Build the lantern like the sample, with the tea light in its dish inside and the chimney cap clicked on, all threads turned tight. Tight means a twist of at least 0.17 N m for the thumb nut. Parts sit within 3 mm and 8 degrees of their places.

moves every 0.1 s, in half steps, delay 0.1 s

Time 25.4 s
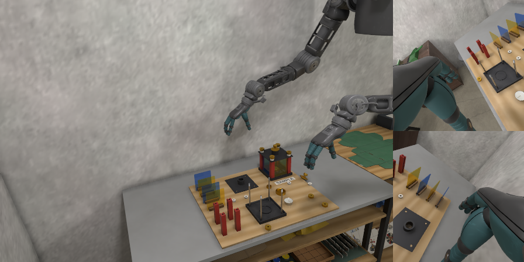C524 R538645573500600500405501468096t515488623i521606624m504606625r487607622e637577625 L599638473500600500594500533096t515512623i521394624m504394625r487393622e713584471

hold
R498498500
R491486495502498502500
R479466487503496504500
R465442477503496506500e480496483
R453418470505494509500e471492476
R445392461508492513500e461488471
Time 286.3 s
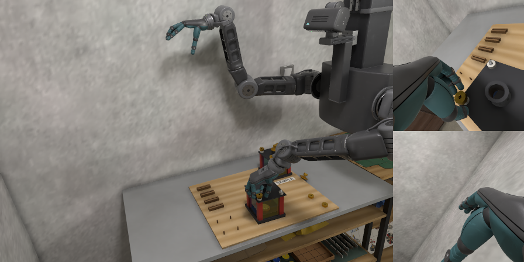C524 R479533551443581487421441481096t515488623i521606624m504606625r487607622e550592583 L544673477500600500600500497032t515476624i524429625m506429625r490460566e621589410

L500500502500394500500
L498500502500392500500e434520570
L500502502500392500500
L500500502498398498500e447526570
L502500502498432498500
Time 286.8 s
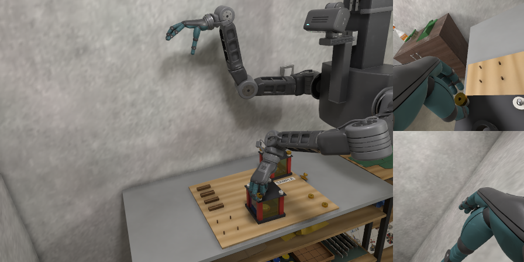C524 R479533551443581487421441481096t515488623i521606624m504606625r487607622e550592583 L543673477499600501561500579032t515476624i524429625m506429625r490460566e606595424

L500500502
hold
L500500498500500500500
hold
hold
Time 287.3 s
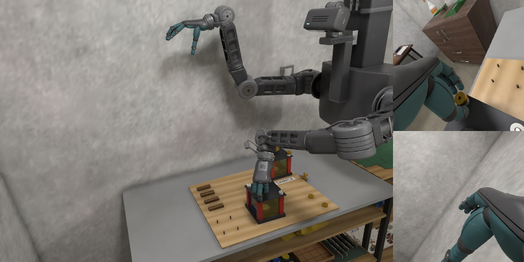C524 R479533551443581487421441481096t515488623i521606624m504606625r487607622e550592583 L543673477500600500534500594032t515476624i524429625m506429625r490460566e601597430

L500500500
L500500502t500496500i500503500m500504500
Li500504500m500505500
Lt500496500
Lt500496500i500504500m500505500
Li500504500m500505500
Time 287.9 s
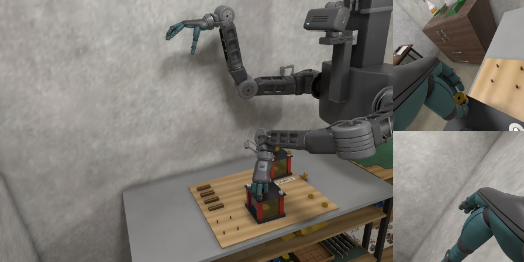C524 R479533551443581487421441481096t515488623i521606624m504606625r487607622e550592583 L543673477500600500534500594025t515473624i524433625m506433625r490460566e601597430

Lt500496500m500505500
Lt500501500i500504500m500499500
Li500504500
Li500502500
Lt500493499m500505499
Lt501489498i499503499m500507498r500500497
Lt501491498i499502499
L500500500500504500500t501491498i499504499r500500497
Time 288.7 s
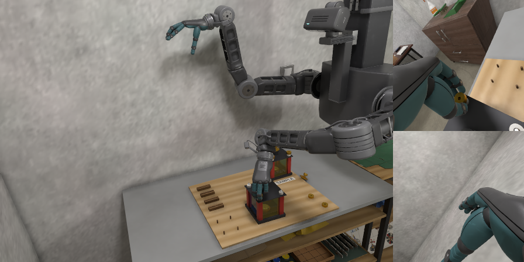C524 R479533551443581487421441481096t515488623i521606624m504606625r487607622e550592583 L543673477500600500534500594018t515470624i524437625m506436626r490460565e601597430

L500500500500538500500t501490497i499505498m500507497r500500497
L500502500500580500500t501489497
L500500498500602500500r500500497e551470434
L500500498500606498500r500500497
L500500498500606498500t500487496i499505499e563476436
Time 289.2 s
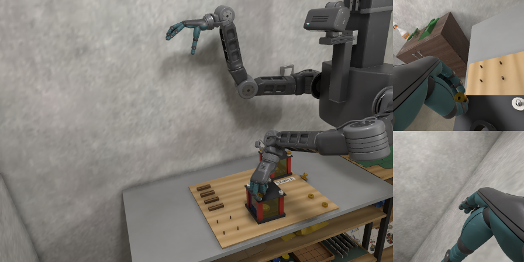C524 R479533551443581487421441481096t515488623i521606624m504606625r487607622e550592583 L543673477500600500573500568017t516470624i524438625m507437625r490459560e608594422

L500500498500606500500t500485495i499506498m499507497r500499497
L500500498502602500500t500483494i499507498m499508497e554480455
L498502498502594500500t499484495e538466473
L498500498502582500500r500499499
L498500498502564500500e508462501
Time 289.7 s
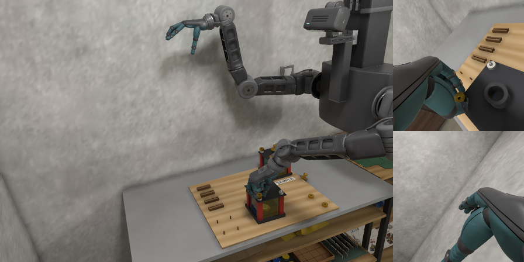C524 R479533551443581487421441481096t515488623i521606624m504606625r487607622e550592583 L544673477501600499598499482017t516469624i524438625m506437625r490458557e621587409

L498500498502550500500
L496500498500546500500
L496500498500546500500e498510500
L494500497500550500500e506546487
L496500498500552500500
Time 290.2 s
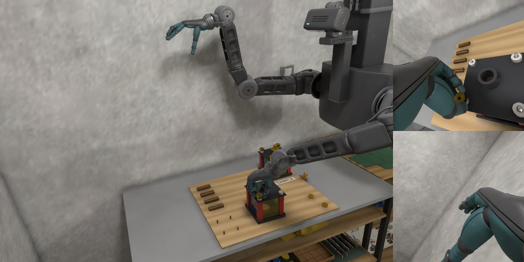C524 R479533551443581487421441481096t515488623i521606624m504606625r487607622e550592583 L544673477500600500578500437017t516469624i524438625m506437625r490458556e622582410

L496500498500554500500
L496500499500556498500
L494500499500570498500t498484495m500507498r500499500
L494500499500584500500e466548528
L494500499500596500500
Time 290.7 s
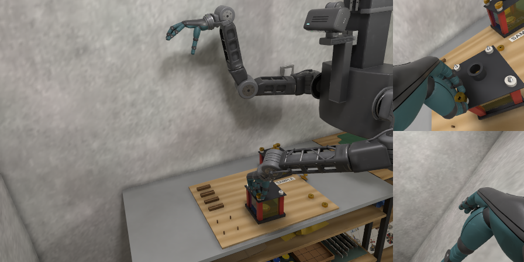C524 R479533551443581487421441481096t515488623i521606624m504606625r487607622e550592583 L544673477500600499536499407017t516469624i524438625m506438625r490457556e621597409

L496500499500604498500e433528564
L496500501500608498500
L496500501500608500500e433512582
L498500502498608500500t497485495
L498500504498608498500e444496592
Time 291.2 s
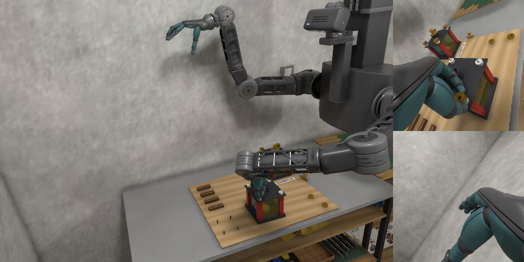C524 R479533551443581487421441481096t515488623i521606624m504606625r487607622e550592583 L543673476499600500448500415017t516469624i524437625m506437625r490457556e606604424

L498500504498608498500
L498500504498608500500
L499500504498608500500e472486563
L499500504496608499500t498487496i499507498
L499500504496578498500t499494498i499503499m500504498
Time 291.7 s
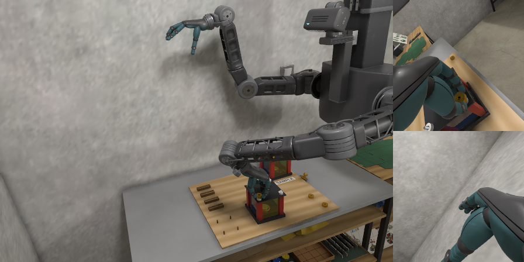C524 R479533551443581487421441481096t515488623i521606624m504606625r487607622e550592583 L543673477499600501400499495017t515469624i524437625m506437626r490457556e595602443

Lt500501500i500499500m500499500
Lt500503500i500497500m500498500
L502500502500496500500t500504500i500496500m500496500
L502500502500466500500t500507500i500494500m500493500r500501503
L500500500500426502500t500505500i499494500m500495499r500503506e507510479
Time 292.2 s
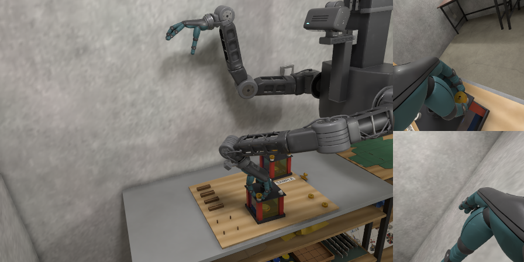C524 R479533551443581487421441481096t515488623i521606624m504606625r487607622e550592583 L543673477500600500404500528022t515471624i524434625m506434626r490457556e593601447

L498500498500400500500i500497500r500503507
L501498496500394500500r500502506
L502500498500392500500r500500504e536510426
L500500498500392500500r500500503
L500500498502394500500e553498414
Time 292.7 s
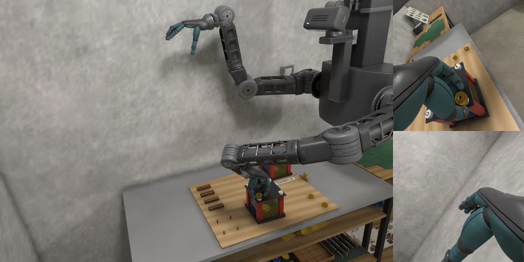C524 R479533551443581487421441481096t515488623i521606624m504606625r487607622e550592583 L543673477499600499415499448032t515476624i524429625m506429625r490460564e599604436

L500500498502394500500
L502500498502394500500e569486416
L502500500502392502500
L502498500500398502500
L502500500502406500500e553464452
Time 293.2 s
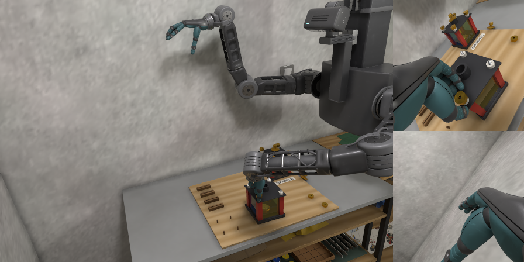C524 R479532551443581487421441481096t515488623i521606624m504606625r487607622e550592583 L543673476500600499495499400032t515476624i524429625m506429625r490460566e614602415

L502498502502416502500e534446472
L502500500500432502500e518438488
L502500500500446500500
L500500500500452500500e499442508
L500500500500454500500
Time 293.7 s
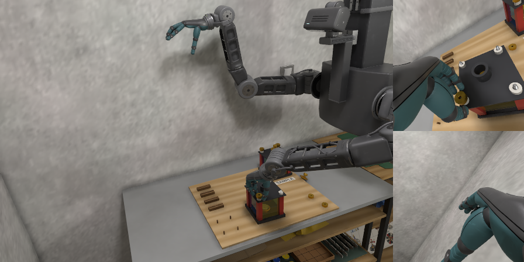C524 R479533551443581487421441481096t515488623i521606624m504606625r487607622e550592583 L543673476500600499560499420032t515476624i524429625m506429625r490460566e622589408

L502500502502454500500e497464510
L502500502502452500500e507500495
L502500502500452500500
L500500500500452500500
L498500500500444500500
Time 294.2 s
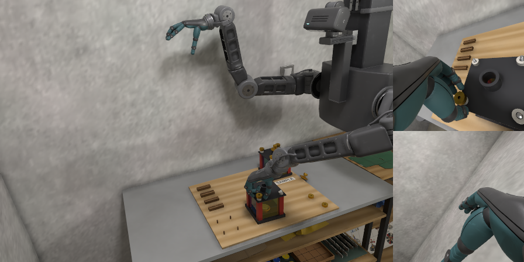C524 R479533551443581487421441481096t515488623i521606624m504606625r487607622e550592583 L544673477500600500588499452032t515476624i524429625m506429625r490460566e622583409

L500500500500428500500
L500498502500412500500
L498498502500402502500e453522538
L498500502500396502500
L498500502500392502500e435518562
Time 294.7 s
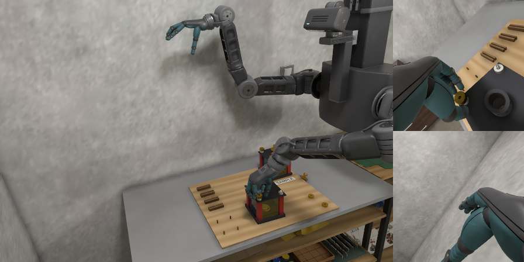C524 R479533551443581487421441481096t515488623i521606624m504606625r487607622e550592583 L543673477501600500598499518032t515476624i524429625m506429625r490460566e617590412

L500502502500392500500
L500500502500392500500e440524575
L500502502500400498500
L500500502498436498500
L502502502498474498500
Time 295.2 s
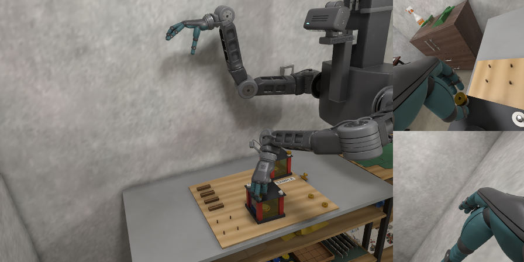C524 R479533551443581487421441481096t515488623i521606624m504606625r487607622e550592583 L543673477499600501543500590032t515476624i524429625m506429625r490460566e603597428

hold
hold
L498500500
Lt500496500i499504500m500504500
hold
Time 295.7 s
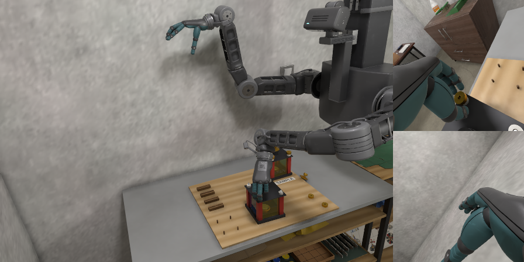C524 R479533551443581487421441481096t515488623i521606624m504606625r487607622e550592583 L543673477500600500532500595032t515476624i524429625m506429625r490460566e601598431

Li500504500
Lt500497500i500504500m500504500
Li500504500m501504500
L500500498t500497500i500504500
Lt500497500i500505500m500499500
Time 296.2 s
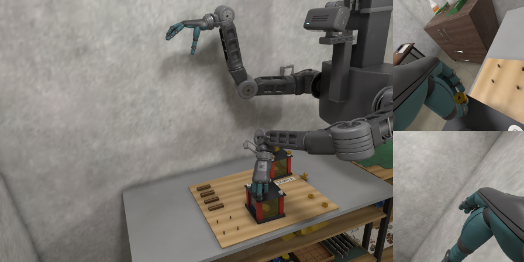C524 R479533551443581487421441481096t515488623i521606624m504606625r487607622e550592583 L543673477500600500532500595021t515471624i524435625m506435625r490460566e601598431

Lt500501500i500501500m499500500
Lt500494499i499502499m500503499r500500499
Lt501488497i499505498m500507498r500500497
L500500500500508500500t501491498i499504499m500504499
L500500500500544500500t501491498i499505499m500504499r500500497
L500500500500582500500t501490497i499505498r500500497e537472446
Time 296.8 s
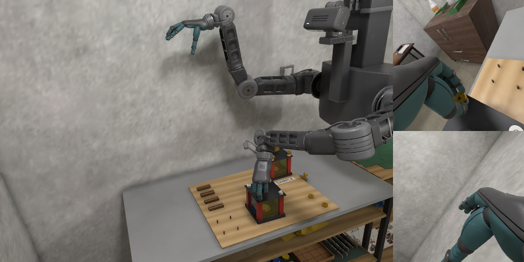C524 R479533551443581487421441481096t515488623i521606624m504606625r487607622e550592583 L543673477500600500534500594018t515470624i524437625m506436625r490460564e601598430

L500500498500602500500t501488497i499507498m500506498
L500500498500606500500t501487496m500506498r500500497e559472431
L500500498500606500500t500485496i499508498m500507498r500500497
L500500498500606500500t500484495e562478443
L500500498500606498500r500499498
